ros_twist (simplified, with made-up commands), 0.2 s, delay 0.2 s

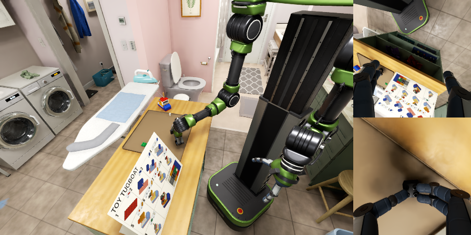R 426 -324 27, 0 -3 -100, 17 98 -3, 14, tips 0 -16 130, 12 16 130, -12 16 132. L 360 212 265, 4 -40 -92, 56 77 -31, 126, tips 0 75 145, 12 -74 147, -12 -74 147. Base. Camera 787 325 880, -37 -66 -65, -84 54 -6

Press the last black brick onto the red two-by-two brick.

right_twist: {linear: {x: 0.000, y: 0.005, z: 0.033}, angular: {x: 0.00, y: 0.00, z: 0.00}}
right_gripper: {position: 0.000}
right_thumb: {thumb_x: 0.000, thumb_y: 0.031, thumb_z: -0.018}
right_index: {index_x: 0.000, index_y: -0.024, index_z: -0.013}
right_middle: {middle_x: 0.000, middle_y: -0.027, middle_z: -0.011}
left_twist: {linear: {x: 0.000, y: 0.000, z: 0.000}, angular: {x: 0.00, y: 0.00, z: 0.00}}
left_gripper: {position: 0.126}
left_thumb: {thumb_x: 0.000, thumb_y: 0.000, thumb_z: 0.000}
left_index: {index_x: 0.000, index_y: 0.000, index_z: 0.000}
left_middle: {middle_x: 0.000, middle_y: 0.000, middle_z: 0.000}
cmd_vel: {linear: {x: 0.000, y: 0.000}, angular: {z: 0.00}}
